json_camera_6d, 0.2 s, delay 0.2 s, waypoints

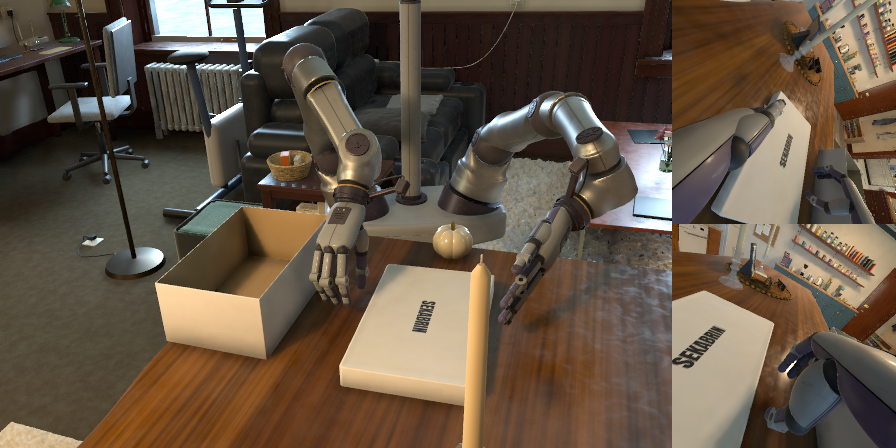R 28 115 1154, 12 95 28, -49 30 -82, 55, tips 17 16 137, 26 87 138, 6 88 138, -15 88 134. L 245 44 1090, -97 10 23, 4 -85 52, 34, tips 61 -114 82, 33 -159 106, 6 -171 110, -22 -161 105. Camera 658, -6 -90 -44
{"right": {"position": [0.028, 0.115, 1.154], "rotation": [0.865, 0.035, -0.501, -0.487, 0.305, -0.819], "gripper": 0.055, "thumb": [0.017, 0.016, 0.137], "index": [0.026, 0.087, 0.138], "middle": [0.006, 0.088, 0.138], "ring": [-0.015, 0.088, 0.134]}, "left": {"position": [0.245, 0.044, 1.090], "rotation": [-0.251, -0.511, -0.822, 0.039, -0.854, 0.519], "gripper": 0.034, "thumb": [0.061, -0.114, 0.082], "index": [0.033, -0.159, 0.106], "middle": [0.006, -0.171, 0.110], "ring": [-0.022, -0.161, 0.105]}}

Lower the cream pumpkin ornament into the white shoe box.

{"right": {"position": [0.115, 0.030, 1.211], "rotation": [0.872, 0.103, -0.479, -0.486, 0.293, -0.823], "gripper": 0.070, "thumb": [0.017, 0.008, 0.137], "index": [0.026, 0.094, 0.138], "middle": [0.005, 0.096, 0.138], "ring": [-0.015, 0.094, 0.134]}, "left": {"position": [0.266, -0.074, 1.128], "rotation": [-0.320, -0.507, -0.800, 0.154, -0.861, 0.485], "gripper": 0.033, "thumb": [0.061, -0.114, 0.082], "index": [0.034, -0.158, 0.106], "middle": [0.005, -0.170, 0.111], "ring": [-0.022, -0.161, 0.106]}}
